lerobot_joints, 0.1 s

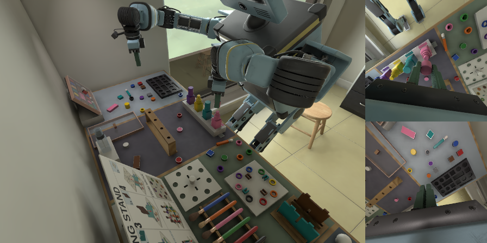R joints 130 48 -82 90 97 -105 63, 549 -298 235, 0 1 -100, -34 -94 -1, 4. L joints 145 28 -101 132 -74 76 61, 331 78 167, 0 -1 -100, 64 77 0, 26. Torso joints 346. Base. Camera 728 602 666, -30 -67 -68, -90 43 -3
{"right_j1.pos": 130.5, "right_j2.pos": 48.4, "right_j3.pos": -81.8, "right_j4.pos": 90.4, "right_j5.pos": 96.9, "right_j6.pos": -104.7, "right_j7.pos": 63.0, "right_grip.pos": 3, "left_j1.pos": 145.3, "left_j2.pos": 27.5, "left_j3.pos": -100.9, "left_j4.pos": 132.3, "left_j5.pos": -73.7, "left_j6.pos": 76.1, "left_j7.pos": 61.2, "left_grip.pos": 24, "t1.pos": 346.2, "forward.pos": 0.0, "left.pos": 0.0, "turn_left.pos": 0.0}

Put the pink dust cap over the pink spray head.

{"right_j1.pos": 130.5, "right_j2.pos": 48.4, "right_j3.pos": -81.8, "right_j4.pos": 90.4, "right_j5.pos": 96.9, "right_j6.pos": -104.7, "right_j7.pos": 63.0, "right_grip.pos": 6, "left_j1.pos": 143.8, "left_j2.pos": 27.3, "left_j3.pos": -102.4, "left_j4.pos": 133.4, "left_j5.pos": -76.1, "left_j6.pos": 75.1, "left_j7.pos": 62.6, "left_grip.pos": 17, "t1.pos": 346.2, "forward.pos": 0.0, "left.pos": 0.0, "turn_left.pos": 0.0}
